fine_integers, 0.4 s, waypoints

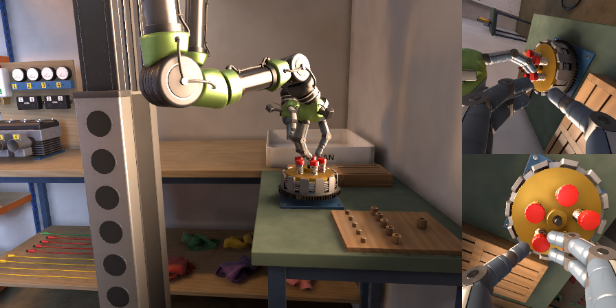R 401 64 975, 1 0 -100, -86 -52 -1, 21, tips 0 -19 145, 12 18 147, -12 18 147. L 361 174 1016, 9 -87 -48, -20 46 -87, 20, tips 0 19 146, 12 -18 146, -12 -18 147. Base. Camera 296 -873 1167, -13 97 -20, 99 12 -3
40082,6446,97520,-27343,15433,-121,2063,0,-1948,14524,1152,1823,14661,-1151,1826,14651,36065,17433,101555,3447,-26582,15885,2011,0,1934,14574,1151,-1763,14617,-1151,-1811,14663,0,0,0

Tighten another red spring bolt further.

40069,6356,97009,-27315,15462,-105,1914,0,-1754,14523,1152,1630,14659,-1151,1644,14631,36090,17434,101546,3446,-26585,15883,2042,0,1961,14582,1151,-1719,14614,-1151,-1854,14668,2,-10,-4
